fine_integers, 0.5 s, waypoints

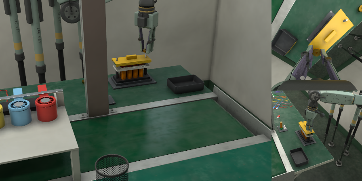R 723 15 145, 0 0 -100, -96 -29 0, 23. Camera 1673 -971 633, -64 63 -45, 70 72 1
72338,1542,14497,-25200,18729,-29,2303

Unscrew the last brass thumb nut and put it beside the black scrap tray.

80648,-2566,12617,-13351,28415,-17,1565
